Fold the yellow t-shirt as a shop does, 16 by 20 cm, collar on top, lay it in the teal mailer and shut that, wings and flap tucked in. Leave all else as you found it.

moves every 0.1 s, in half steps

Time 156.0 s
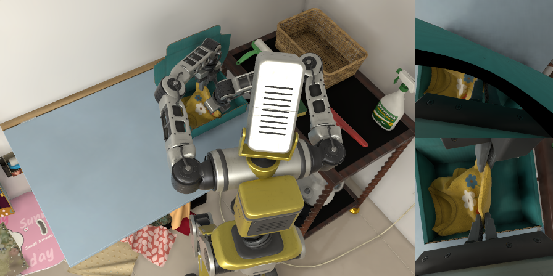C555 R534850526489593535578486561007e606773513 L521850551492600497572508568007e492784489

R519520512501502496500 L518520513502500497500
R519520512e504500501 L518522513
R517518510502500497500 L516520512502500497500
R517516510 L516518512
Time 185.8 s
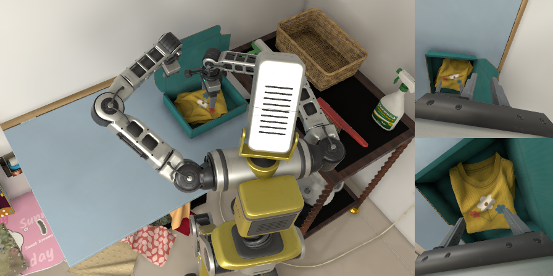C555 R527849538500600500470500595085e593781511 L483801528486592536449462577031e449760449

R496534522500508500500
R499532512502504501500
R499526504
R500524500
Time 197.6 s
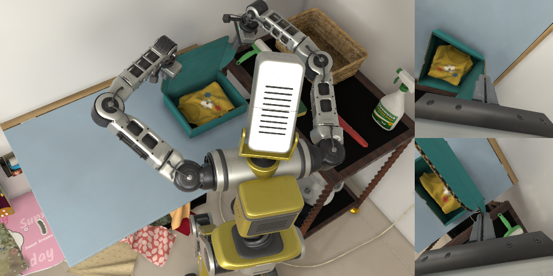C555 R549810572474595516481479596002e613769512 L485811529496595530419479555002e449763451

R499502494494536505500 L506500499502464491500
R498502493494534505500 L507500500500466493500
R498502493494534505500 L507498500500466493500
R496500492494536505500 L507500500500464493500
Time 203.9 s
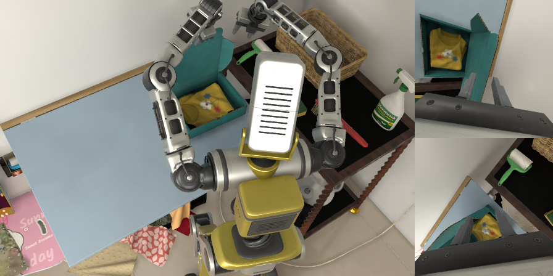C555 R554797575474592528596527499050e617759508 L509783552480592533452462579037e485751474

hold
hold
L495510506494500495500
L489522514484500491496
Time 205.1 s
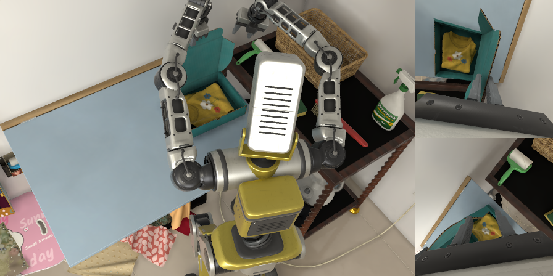C555 R554797575474592528596527499050e617759508 L507793556492599513448484584013e492760482

hold
L500500500500500500488
hold
L501500498
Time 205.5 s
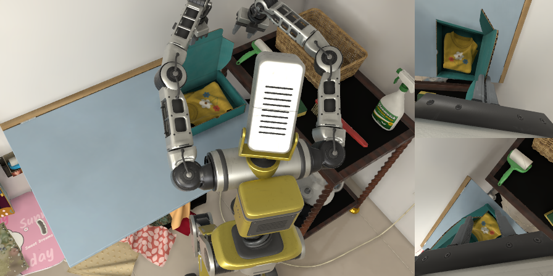C555 R554797575474592528596527499050e617759508 L507793556492599513448485584002e492760482

hold
hold
hold
L500500500503500502500
L500502500508500506500
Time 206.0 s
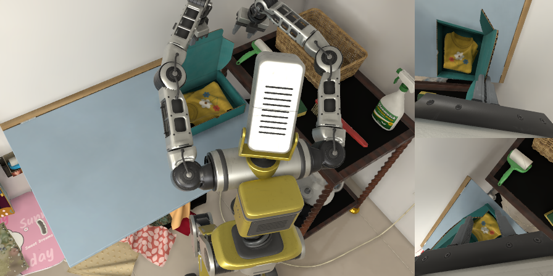C555 R554797575474592528596527499050e617759508 L507793555492599514448484584002e492760482

L500502500517500510500
L500504500522500514500
L501504498527500518500
L501506498528500519500
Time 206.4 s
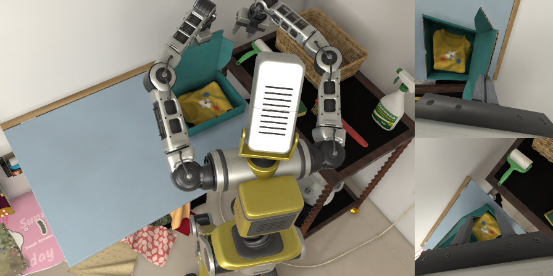C555 R554797575474592528596527499050e617759508 L508793555482594529451466580002e483756477

L500506500530500520500e473476472
L500506500530500520500
L500504500528500519500
L500504497528500519500
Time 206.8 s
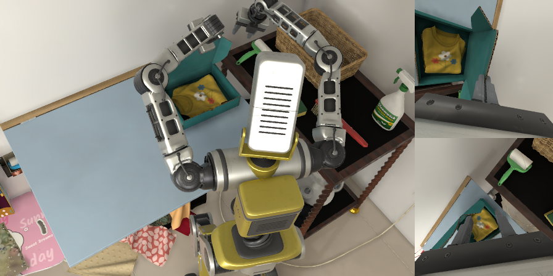C555 R554797575474592528596527499050e617759508 L508794555470582549457443570002e478752472

L501504498530500520500
L501504498528500519500
L500502500517500510500
hold
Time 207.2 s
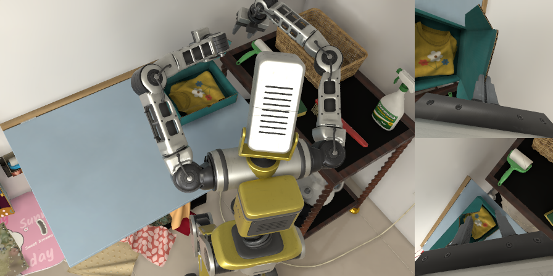C555 R554797575474592528596527499050e617759508 L508795554462569562464427559002e477750470

hold
L500500500502500501500
hold
R500500500500500500497
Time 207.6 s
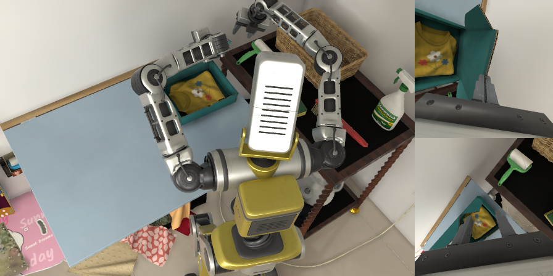C555 R554797575474592528596527499050e617759508 L508795554462568562464427558002e478750470

R504512491494508501500
R511530478483518502496
R514542471476524505500
R512548467474526505496
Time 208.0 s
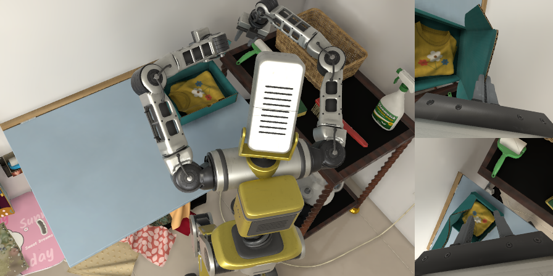C555 R556802571475595521595528485043e620760509 L508795554462568562464427558002e478750470

R510548467475526504500
R507548468475524504496
R507550468475524504500
R504550468475526506497
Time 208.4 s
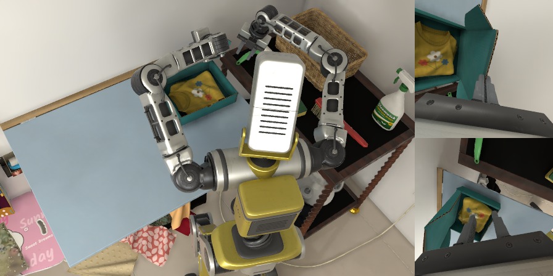C555 R558815563475597506588526459032e624764510 L508795554462568562464427558002e477750470

R500548470475526506500
R497548470475524504497
R496552472475524504500
R495552474476524505500
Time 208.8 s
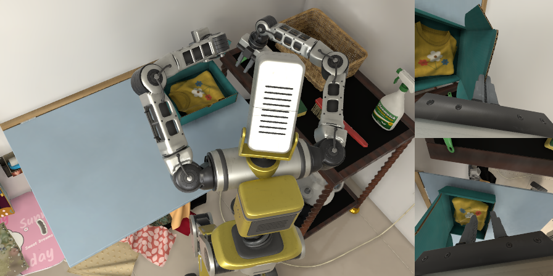C555 R557826556471595493577519439029e626769511 L508795554462568562464427558002e478750470

R490552473478524506500
R487554470479522504495
R486554472478522503500
R483554472478522503500
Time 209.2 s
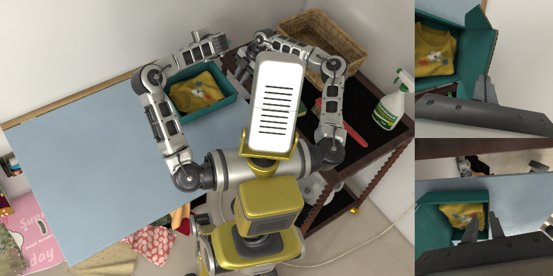C555 R555838550466592483564509424024e628775513 L508795554462568562464427558002e477750470

R480556470476524505500
R477556470478524506497
R478552476485516504500
R479544484
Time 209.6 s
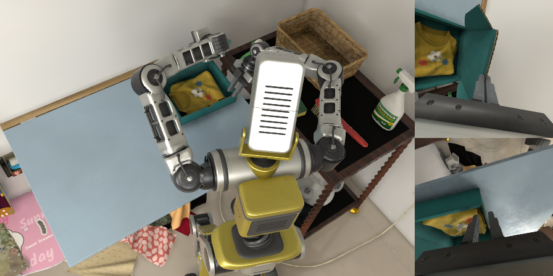C555 R550850544460588475552500415021e627783515 L508795554462568562464427558002e477750470

R483534490
R486528492500500500500e486506502
R492520494
hold
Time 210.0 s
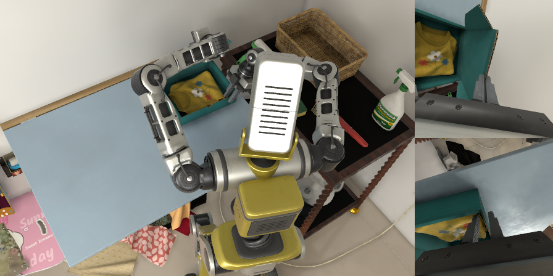C555 R547855543460588475552500415021e624785515 L508795554462568562464427558002e478750470

hold
R500500500500500500487
hold
hold
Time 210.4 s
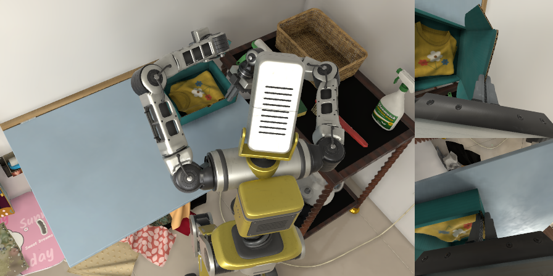C555 R547855543460588475552500415007e624785515 L508795554462568562464427558002e478750470

hold
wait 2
R505500494 L500502500511500506500
R510500487 L500502500520500513500
R514500478 L500504500525500516500
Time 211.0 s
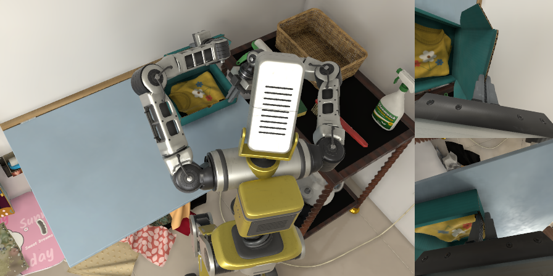C555 R548855541460588476552500415007e626784515 L508796554459560569469420551002e478749469

R517500470 L498504499527498518500
R520500467 L501504498528498519500
R522500467 L502504497528500519500e522492507
R521500468 L501504498528500519500
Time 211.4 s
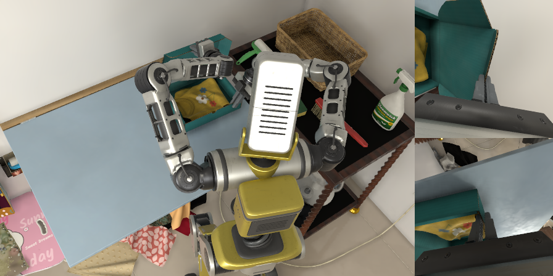C555 R553855534460588476552500415007e632782513 L508797554452539579480408533002e481748470

R518500469 L501504498528498519500
R514500475 L500506500528498519500
R513500480 L500506500530500517500
R508500486 L498506499528500516500
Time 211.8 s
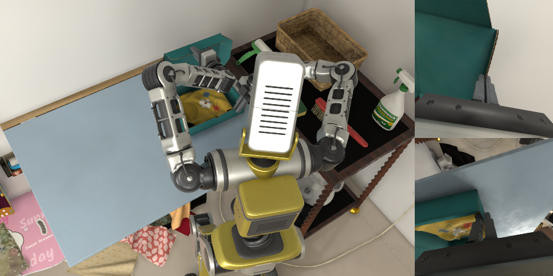C555 R556855529460588476552500415007e637780512 L509798553449518584490402516002e485750474

R506500492 L498504499525498516500
L500504500524498515500
L500506500524498515500
L499506502525498516500
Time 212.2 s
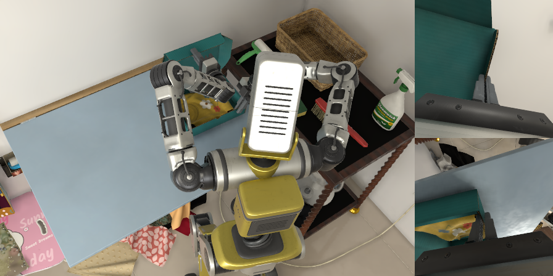C555 R556855528460588475552500415007e638780512 L509800553448495585503400495002e491754478

L499504502524500515500
L499504502522500514500
L497504500522498514500
L499504502520498513500
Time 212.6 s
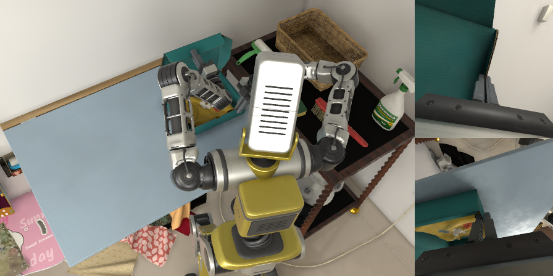C555 R556855528460588475552500415007e638780512 L509801553450476583513403479002e495759482

L499504502520500513500
L499504502519500512500
L497502500516498509500
L500500500511498506500
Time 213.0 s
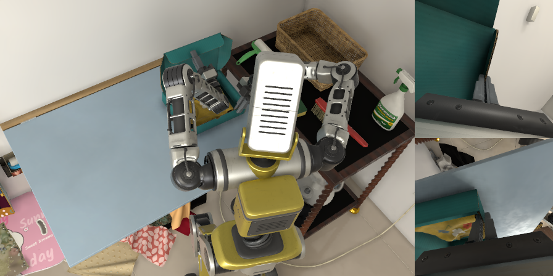C555 R556855528460588475552500415007e638780512 L508802554452462579520407468002e499764485

L500500500
hold
hold
L498496499492498494500
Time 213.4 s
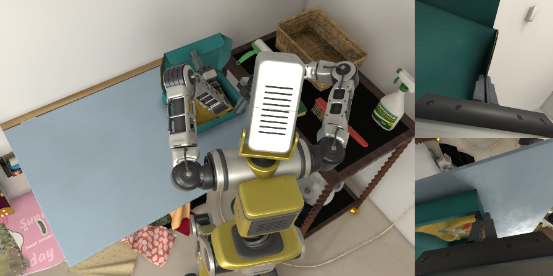C555 R556855528460588475552500415007e638780512 L508802554452463579520407468002e499765486

L501494496480498487500
L504492495475500484500
L504492495475500484500
L502494497475500484500
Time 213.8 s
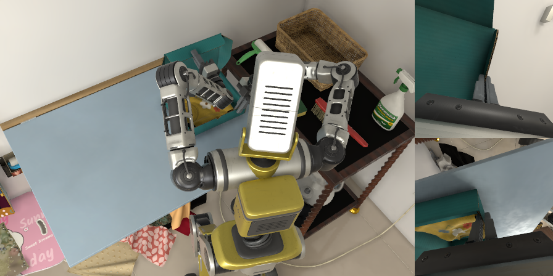C555 R556855528460588475552500415007e638780512 L509800552448485584508401487002e494758482

L502494497475500484500e481468476
L502492497476500485500
L501492496475500484500
L500492497475498484500
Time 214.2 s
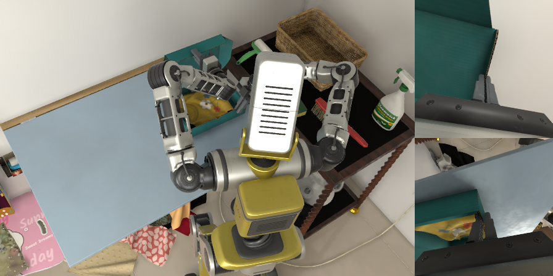C555 R556855528460588475552500415007e638780512 L509799552448509585495400508002e489751476

L501492498475500484500
L501492498476500485500
L501492498476500485500
L503492500478500486500
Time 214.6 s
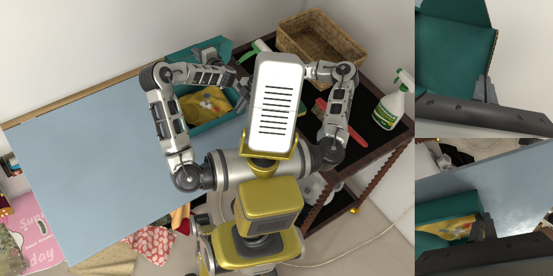C555 R556855528460588475552500415007e638780512 L510798551450529582485404525002e483748472

L501494498481500488512
L501496498489500494500
L500498500497500498500
hold
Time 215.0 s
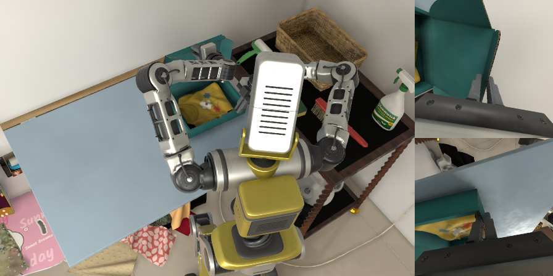C555 R556855528460588475552500415007e638780512 L510797551452539578479408534014e481748470

L501500498500500500516
L506494489497500498500
L513486480494500495506
L520476467492500497500
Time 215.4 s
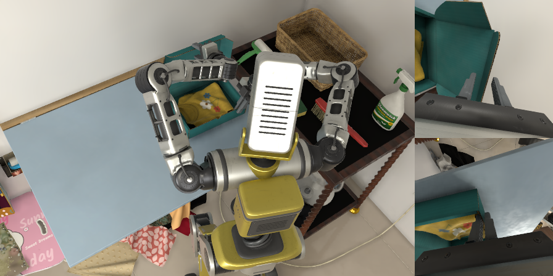C555 R556855528460588475552500415007e638780512 L512794548453543577477410536036e481747469

L524472461492500497500
L515482474
hold
hold
